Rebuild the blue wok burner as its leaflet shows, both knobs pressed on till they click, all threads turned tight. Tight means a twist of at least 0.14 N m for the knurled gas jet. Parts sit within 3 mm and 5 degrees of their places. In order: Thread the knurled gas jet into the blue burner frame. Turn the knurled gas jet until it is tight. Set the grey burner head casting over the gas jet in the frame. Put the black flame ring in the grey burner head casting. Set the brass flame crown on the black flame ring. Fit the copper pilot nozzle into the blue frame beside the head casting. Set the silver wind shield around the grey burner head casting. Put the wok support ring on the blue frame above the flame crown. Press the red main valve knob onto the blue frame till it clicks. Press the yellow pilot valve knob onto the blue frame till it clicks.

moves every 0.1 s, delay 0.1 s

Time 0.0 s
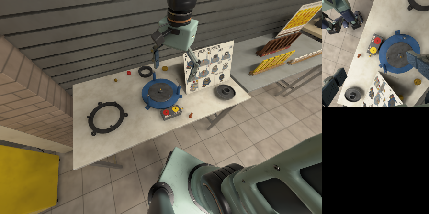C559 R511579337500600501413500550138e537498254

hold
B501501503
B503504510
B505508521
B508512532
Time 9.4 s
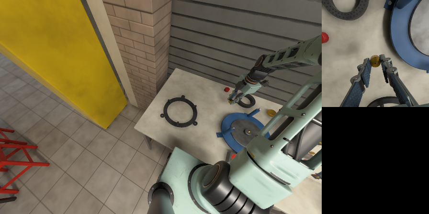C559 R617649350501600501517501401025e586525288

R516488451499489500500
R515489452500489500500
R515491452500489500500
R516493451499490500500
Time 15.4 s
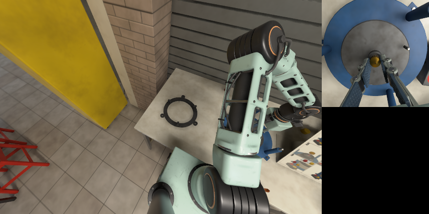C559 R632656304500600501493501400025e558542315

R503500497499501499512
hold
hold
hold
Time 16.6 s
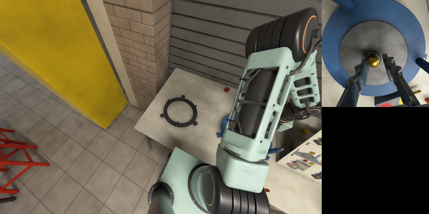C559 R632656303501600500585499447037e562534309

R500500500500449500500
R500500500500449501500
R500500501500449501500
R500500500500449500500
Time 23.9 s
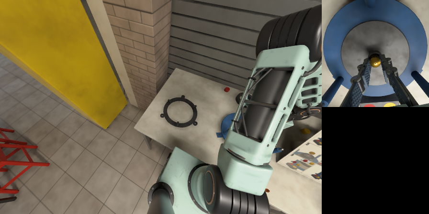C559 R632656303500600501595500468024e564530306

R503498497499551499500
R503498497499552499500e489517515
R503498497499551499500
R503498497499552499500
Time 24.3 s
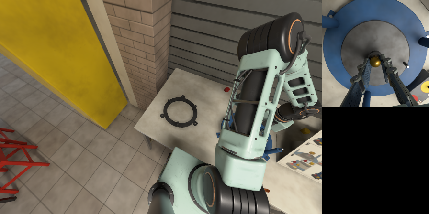C559 R632656304500600501537501407024e560537312

R503498497499539499500
R503498497499518499500
hold
hold
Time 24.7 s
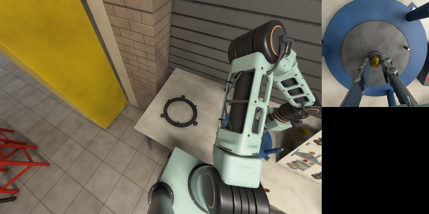C559 R632656304500600501492501400024e558541315

R503498497499500499512
hold
R502498497
hold
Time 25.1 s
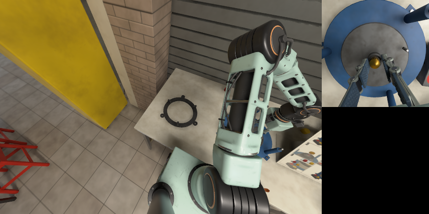C559 R632656303501600500491500400037e558541315

R499500500500496500500
R500500500500477500500e502496497
R500501500500457500500
R499501500499449501500
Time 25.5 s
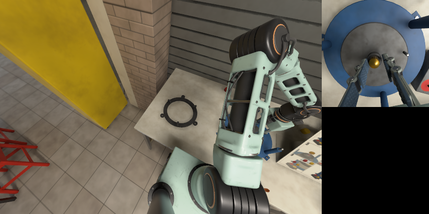C559 R632656303501600500515500401037e558540315

R500500499499447501500
R500500500500447500500
R500500500500447500500e509486487
R500499500499447501500
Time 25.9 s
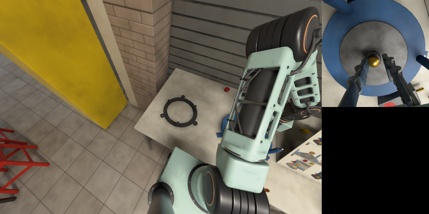C559 R632656303501600500582499443037e562534309

R500500500499448501500
R500500500500447501500
R499500500500446501500
R500500500500447500500
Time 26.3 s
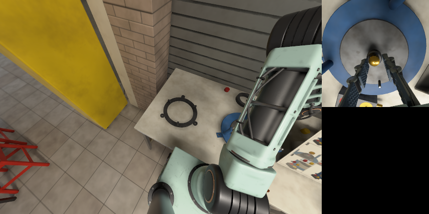C559 R632656303501600500598500520037e567528303

R500500500500447500500e510490486
R500500500500447501500
R499500500500448501500
R500499500500447501500
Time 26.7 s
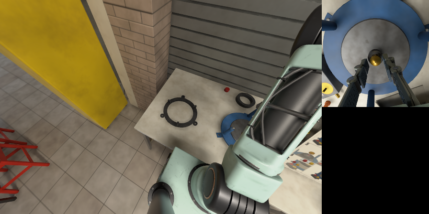C559 R632656303501600500553500585037e571523296

R500500500500447501500
R500500501500448500500
R500500500500447500500
R500500500500447501500
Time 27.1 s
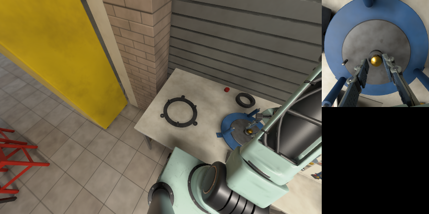C559 R632656303501600500476500597037e577520288

R500500500499446501500
R500500500500447500500
R499500500500448500500e508497487
R499500500500447501500
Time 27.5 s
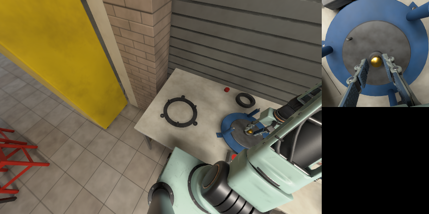C559 R632656303501600500413501549037e582518281

R499500501500448501500
R501500500500447500500
R500500500500447500500
R500500500500446501500
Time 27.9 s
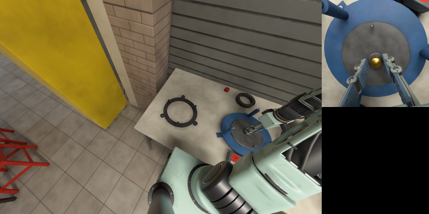C559 R632656303501600500404501472037e586517275

R500500500500446501500
R500500500500447500500e508500488
R499500501500451500500
R499500501500470500500
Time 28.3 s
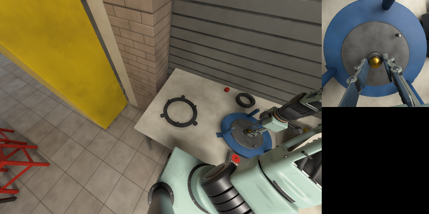C559 R632656303501600500455500411037e590517269

R500500500500490500500
R500500499
hold
hold
hold
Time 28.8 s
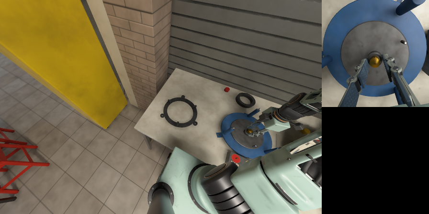C559 R632656303501600500471500404037e592517267

R500500501500501500463
hold
R500500500
hold
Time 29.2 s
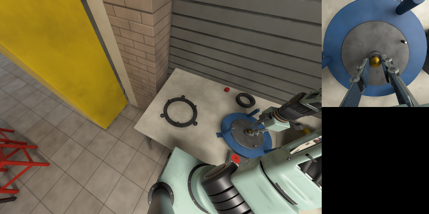C559 R632656303501600500471500404025e592517267

hold
hold
hold
hold
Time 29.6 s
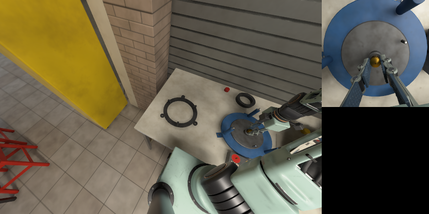C559 R632656303501600500471500404024e592517267

hold
hold
R500500499500521500500
R500500499500542500500
R500500499500550500500
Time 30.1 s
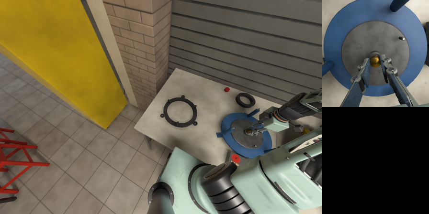C559 R632656303501600500451501413024e591517268

R500500499500551500500
R500500499500550500500
R500500499499551500500
R500500499499550500500
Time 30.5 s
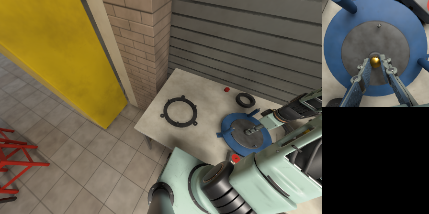C559 R632656303501600500404501471023e587517273

R501500499500550499500
R501500499500551499500
R501500499499551500500
R501499499499550499500e487504518
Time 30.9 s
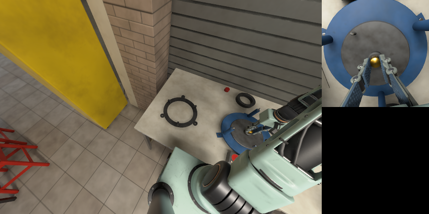C559 R632656303500600500411500546023e583517279

R502499499499551499500
R502499498500550499500
R502499498500550499500
R502499498499551499500
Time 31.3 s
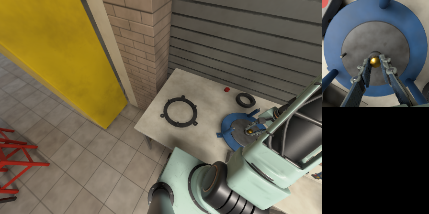C559 R632656303500600501468499595023e578519286

R502499498499550499500
R503499497499550499500e486508518
R503499497499550499500
R503499497499551499500
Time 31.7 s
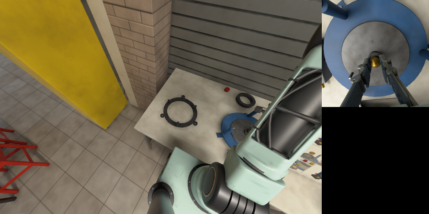C559 R632656303500600501542499591023e574522292

R503499497499551499500
R503499497499551499500
R503499496499550499500
R502498496499551499500
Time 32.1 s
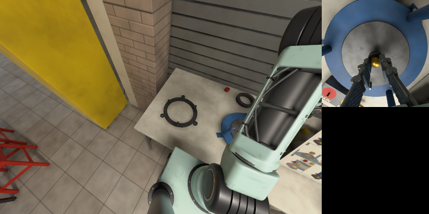C559 R632656304500600501594500535023e569525299

R502498496499550499500
R502498496499550499500e487515518
R502498496499551499500
R502498496498551499500
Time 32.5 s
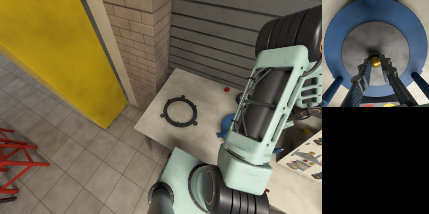C559 R632656304500600501592500461023e564531306

R502498496499549499500
R502498497499530499500
hold
hold
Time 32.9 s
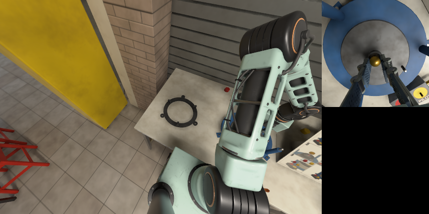C559 R631656303500600500560500420025e560536311

R503498497500502499500
hold
R503498498499501499540
R503498498499501499540
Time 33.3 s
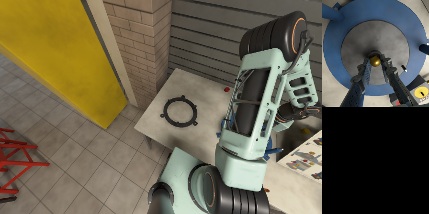C559 R631656303500600501559500419024e560536311

R503499498500501499540
R501501499500500500540
R500501499499500500533
hold
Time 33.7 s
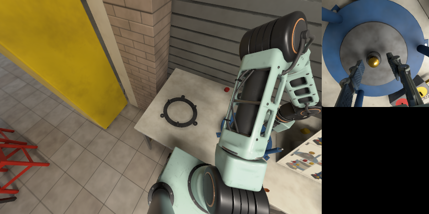C559 R632656303501600500558500419066e560536311

R499500500500500500500
hold
hold
hold
R501486499500499500500
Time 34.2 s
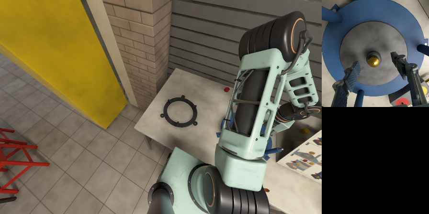C559 R632656303501600500558499418078e560536311

R503471497500496500500
R509462490500492500500
R516461480500488500500
R524465470500486501500
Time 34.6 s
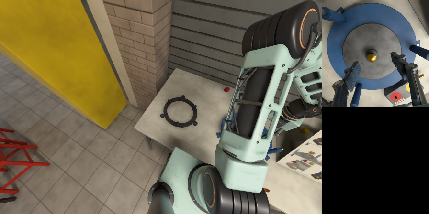C559 R634645301501600500563499422078e559530307

R529472464500485501500e524489482
R532479461500484501500e528493483
R531484461500484501500
R532487459500483500500
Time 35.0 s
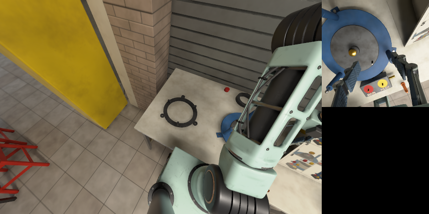C559 R646633286501600500579500439078e568524299

R534489458500482500500
R533491458500482500500
R533494458500482500500
R534497457500482500500
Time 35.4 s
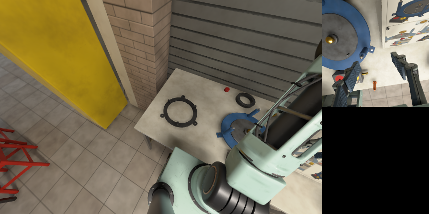C559 R660627267500600501592500462078e582524289

R535500457500482499500
R534502458500482499500
R534504457500482499500e534517475
R534507458500482500500
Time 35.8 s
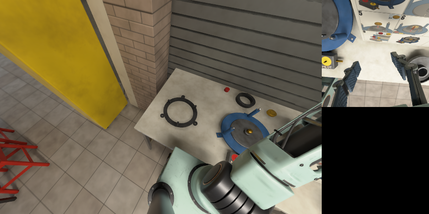C559 R675627248500600501599500489078e598528277

R534509458500482499500
R533511458500483499500
R533514459500483499500
R532517461500483499500
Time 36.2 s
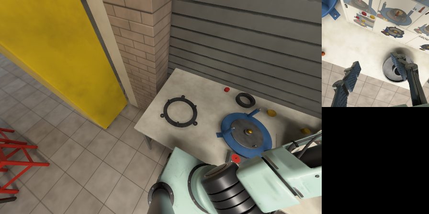C559 R690630229499600500599501516078e613538263

R532519460500484499500
R530523463500486499500
R527529466500487499500
R519531477500489499500
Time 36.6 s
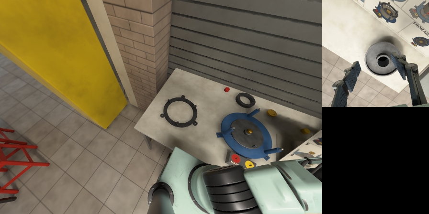C559 R704638212499600500592501540078e625553246

R512527487500492499500
R506515496500496498500
R502505499
R500500501500500499500
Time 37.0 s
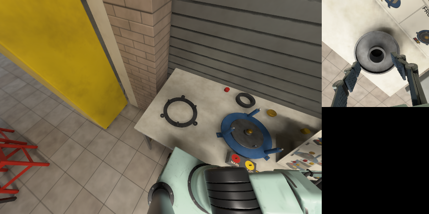C559 R709649205499600500586501551078e629565236

hold
R501502501
R502511501500499500500
R502522501
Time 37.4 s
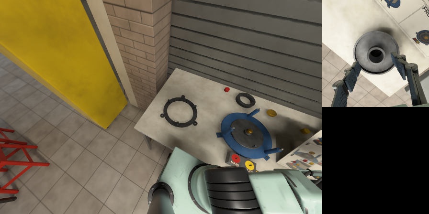C559 R709650205500600500586500551078e629565236

R501526500
R501523500
R500517500
R500512500
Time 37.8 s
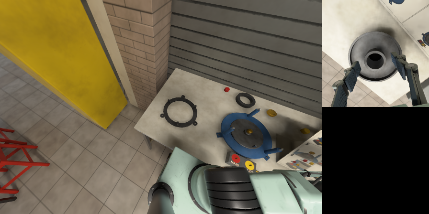C559 R710659205500600500586500552078e630571235

R500506500
hold
hold
R500500500500500500460
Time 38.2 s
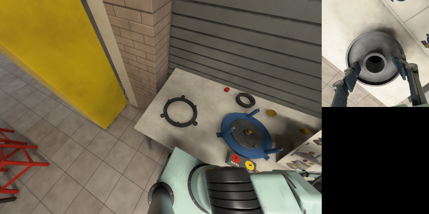C559 R710663205500600500586500552078e630572235

R500500500500500500460
R500501500500500500460
R500500500500500500460
R500500500500500500460
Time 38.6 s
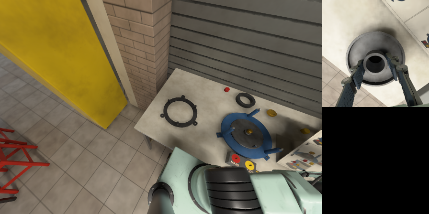C559 R710663205500600500586500552053e630572235

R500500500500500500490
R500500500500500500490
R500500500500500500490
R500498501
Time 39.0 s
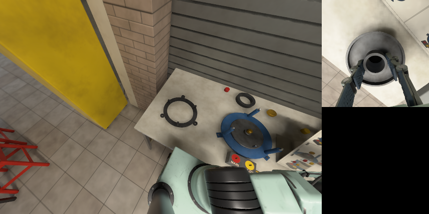C559 R710663205500600500586500552053e630572235

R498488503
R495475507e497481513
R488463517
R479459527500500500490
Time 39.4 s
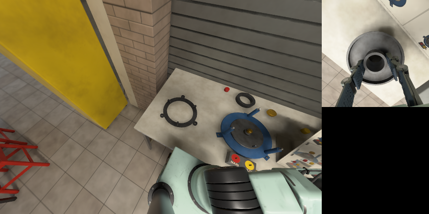C559 R708656207500600500586500552054e629568238

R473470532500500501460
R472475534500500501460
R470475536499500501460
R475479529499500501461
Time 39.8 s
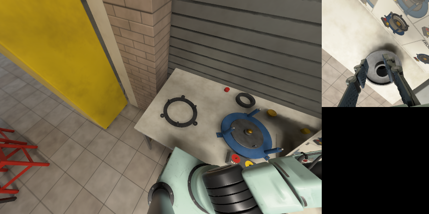C559 R697643222501600501586499552032e622548253

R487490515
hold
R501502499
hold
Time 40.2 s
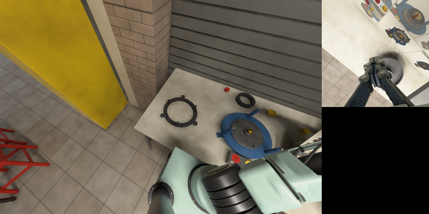C559 R692639228500600500586500552000e615540260

R500500500500500500540
R504500494500497500540
R511499486500493500540
R518499479500489500540
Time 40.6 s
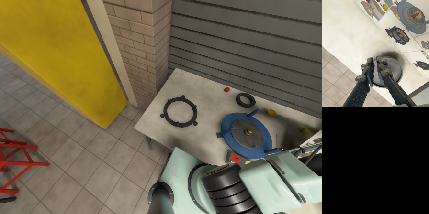C559 R694638226500600500584500554015e616541259

R521499475500486500540
R522500474501485500540
R522500473501484500528
R519507476500483500500
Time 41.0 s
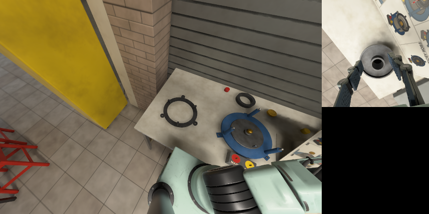C559 R703638215500600500571500571072e622548248

R516518481500484499500
R511525488500486499500
R506525493500489499500
R502517498500493500500
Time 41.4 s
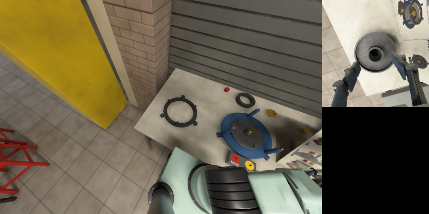C559 R708646207500600500552500585078e627560238

R501507499
hold
R500500500500500499500
hold
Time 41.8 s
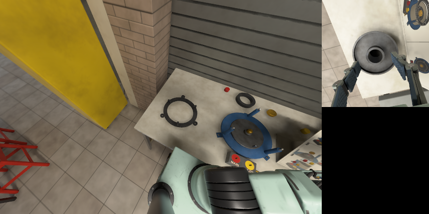C559 R709649207500600500549500587078e628563236

hold
R500502500
R500512500
R500522499
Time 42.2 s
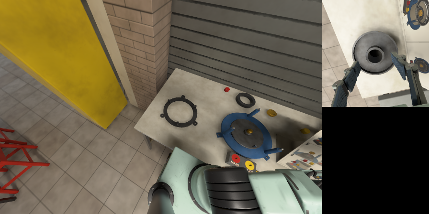C559 R709650207500600500549500587078e628562237

R500525499
R500523500
R500517500500500500500
R500513500
